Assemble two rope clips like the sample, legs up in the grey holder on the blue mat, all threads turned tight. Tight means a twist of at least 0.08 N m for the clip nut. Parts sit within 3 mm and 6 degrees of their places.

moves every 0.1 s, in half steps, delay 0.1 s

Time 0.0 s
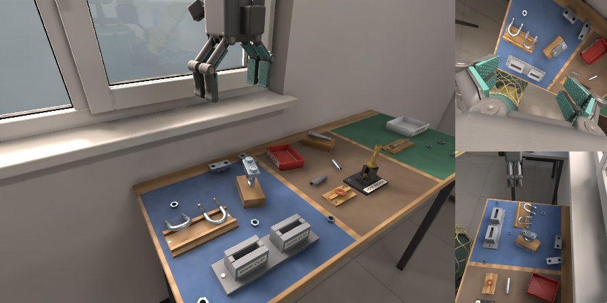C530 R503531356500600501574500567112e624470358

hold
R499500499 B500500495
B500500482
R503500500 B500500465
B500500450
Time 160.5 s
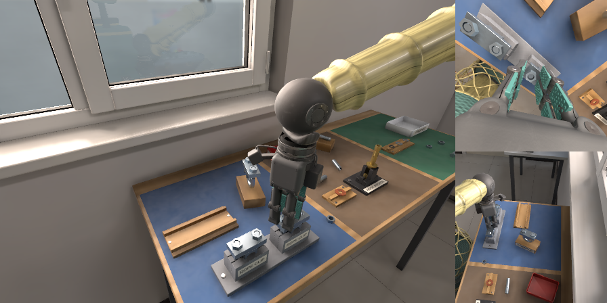C530 R530591340500600500549500587028e641493364

R499500499500392500500
R500500500499392501500e508544521
R500500500499392501500e508544521
R500500500500392500500e507542520
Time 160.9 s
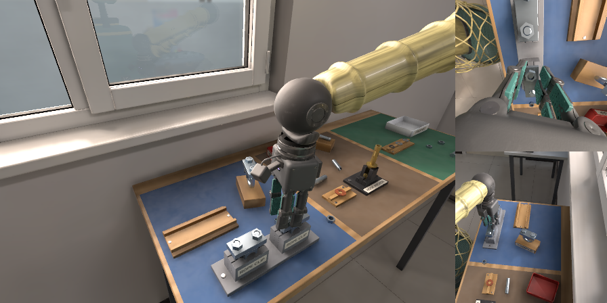C530 R530590340500600500471500596028e643502368

R500500500500392500500
R499500499500392500500e502536515
R500500500500394500500
R500502500499396501500e504536514
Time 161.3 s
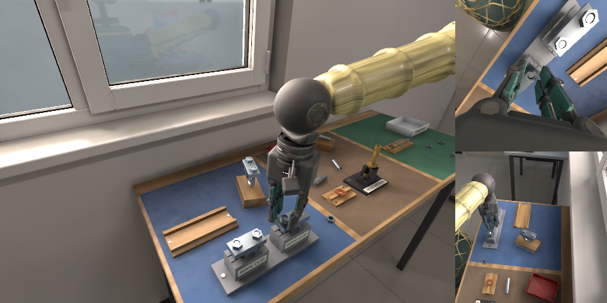C530 R530591340500600500411500546028e644511372

R499500499499396501500e505538515
R499500499500396500500
R500500500500396500500e501530511
R500500497499396501500
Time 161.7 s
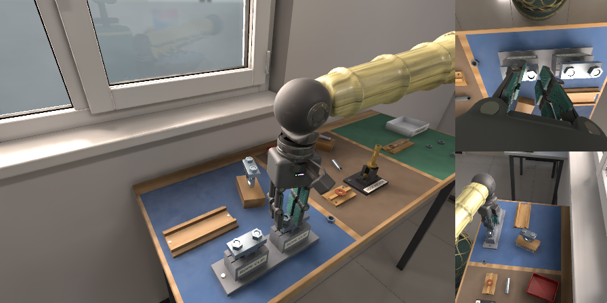C530 R530591341500600500404500471028e644518375

R500500500499396501500e502532510
R500500500500396500500e499532510
R500500500500396500500
R500500500500396500500e502528510
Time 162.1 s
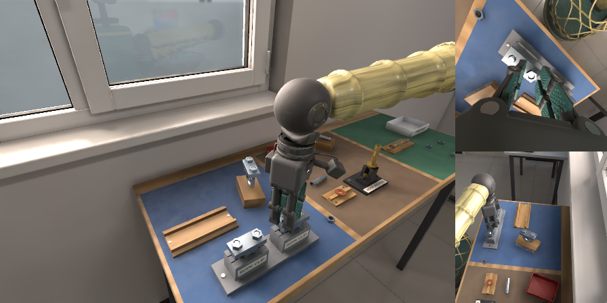C530 R530591341500600500452500412028e644524377

R500500500500398500481
R500500500500450500500
R499500499500532500500e501496499
R499500499500586500500
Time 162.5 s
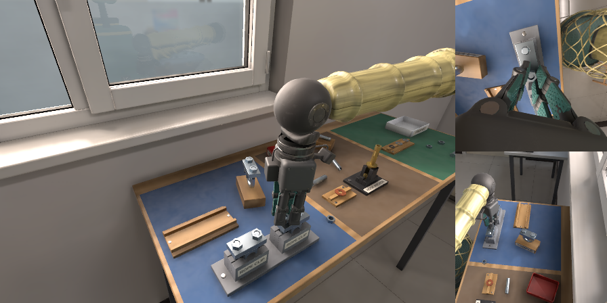C530 R530591341500600500498500400015e644528378

R499500499500604500500e501476493
R499500499500606500500
R500498500500604500500e502474491
R500498500501602499500
